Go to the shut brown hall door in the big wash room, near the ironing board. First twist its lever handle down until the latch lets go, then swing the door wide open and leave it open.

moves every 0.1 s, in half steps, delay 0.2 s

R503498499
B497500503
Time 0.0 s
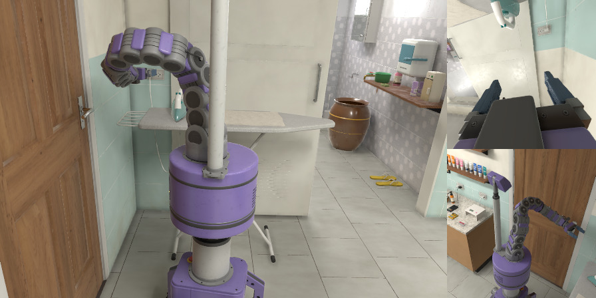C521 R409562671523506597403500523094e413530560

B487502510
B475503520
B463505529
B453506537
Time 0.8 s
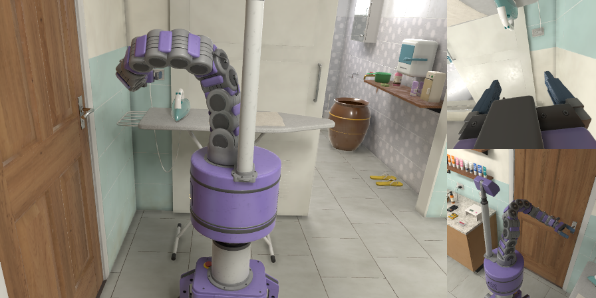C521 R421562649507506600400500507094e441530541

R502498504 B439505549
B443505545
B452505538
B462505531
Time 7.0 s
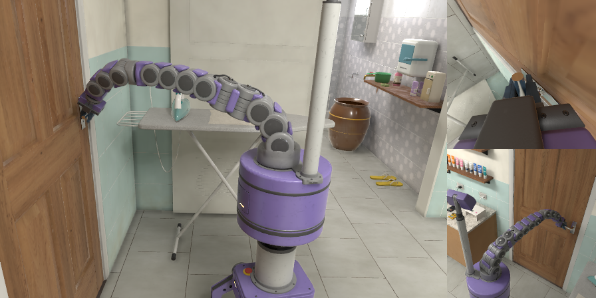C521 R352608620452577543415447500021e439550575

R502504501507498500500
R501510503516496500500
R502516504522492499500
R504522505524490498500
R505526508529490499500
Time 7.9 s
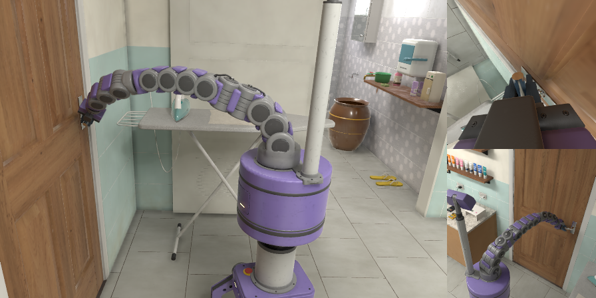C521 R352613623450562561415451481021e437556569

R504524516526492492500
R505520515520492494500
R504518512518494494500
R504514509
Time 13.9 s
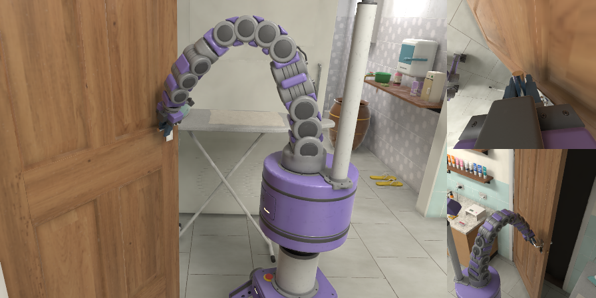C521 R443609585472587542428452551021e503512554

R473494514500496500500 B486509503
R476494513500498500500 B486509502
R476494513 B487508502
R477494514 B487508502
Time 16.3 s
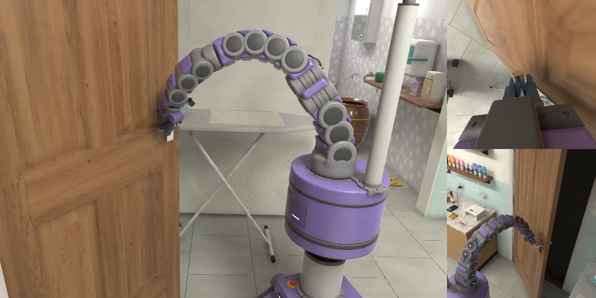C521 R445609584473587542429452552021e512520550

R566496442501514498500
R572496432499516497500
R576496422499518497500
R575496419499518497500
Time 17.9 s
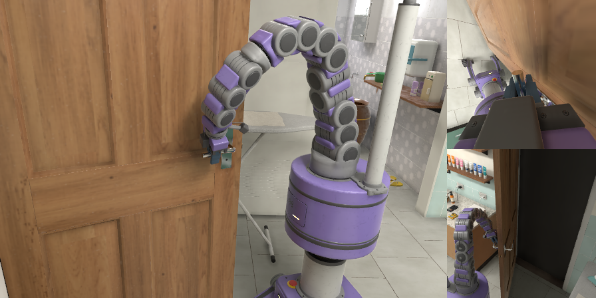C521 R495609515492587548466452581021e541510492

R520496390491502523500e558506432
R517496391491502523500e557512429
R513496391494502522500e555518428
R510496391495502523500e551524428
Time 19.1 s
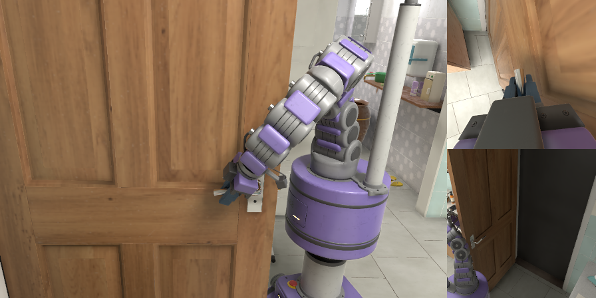C521 R502608449457580542500453588021e567524453

R498500487
R500500500499498502500
hold
hold
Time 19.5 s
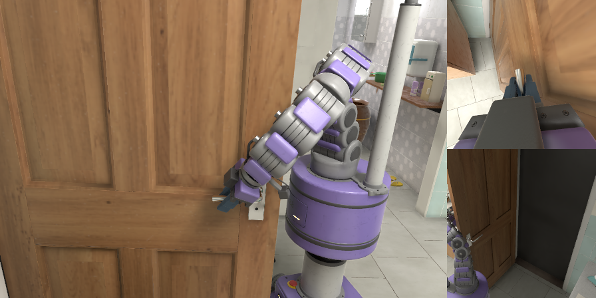C521 R501608444454578542503454589020e567526451

R501500503500500500526
hold
hold
hold
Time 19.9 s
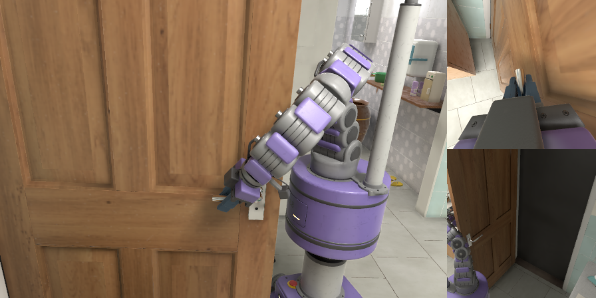C521 R501608444454578542502454589026e567526451

hold
hold
R503494502
R514476492
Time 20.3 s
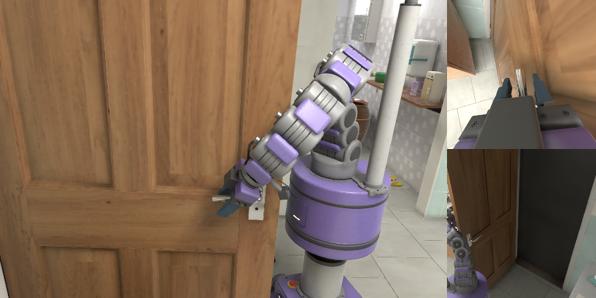C521 R501608444454578542502454589046e567526451

R527454479
R537436466
R540430457
R537436450
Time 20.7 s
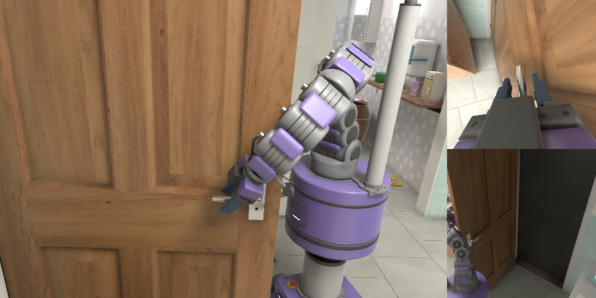C521 R505602441454578542502454589046e571522451

R533444445
R524456449
R518466459
R509482477
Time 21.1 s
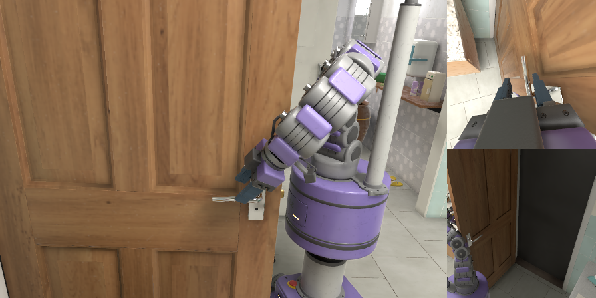C521 R513589429454578542502454589046e573520448

hold
hold
hold
R502496501
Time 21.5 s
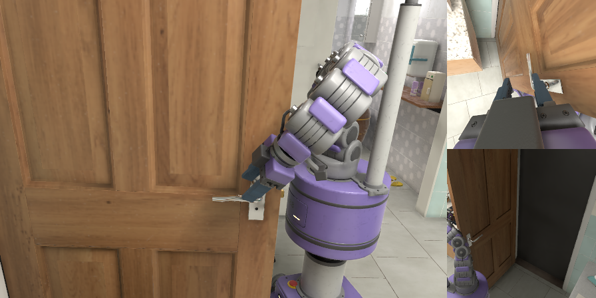C521 R514586425454578542502454589046e572521446

hold
R501496503
R500496504
hold
R502496504
hold
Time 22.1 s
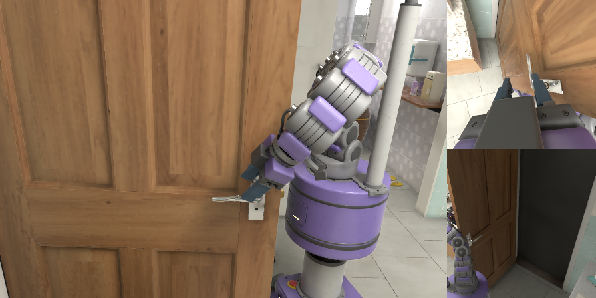C521 R514586425454578542502454589046e571521446

hold
hold
hold
hold
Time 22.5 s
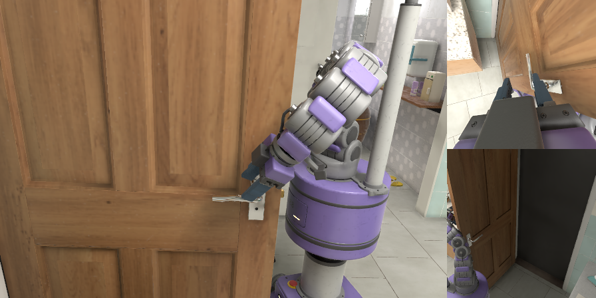C521 R514586425454578542502454589046e572520447

hold
hold
hold
hold
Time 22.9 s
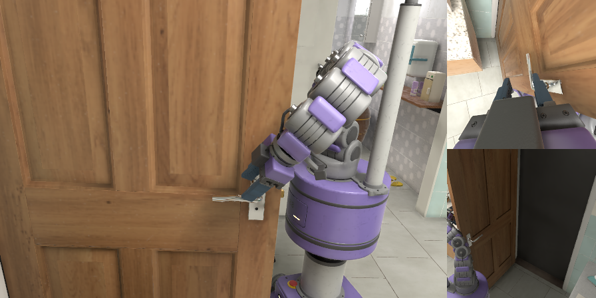C521 R514586425454578542502454589046e572521446

hold
hold
hold
hold
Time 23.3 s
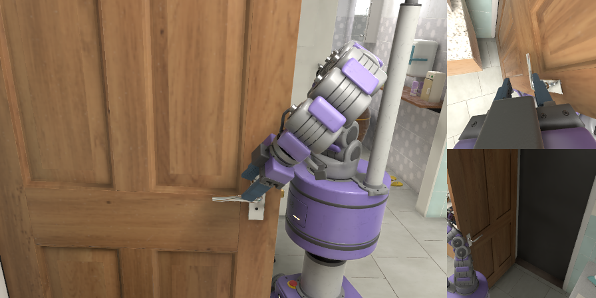C521 R514586425454578542502454589046e572521446

done
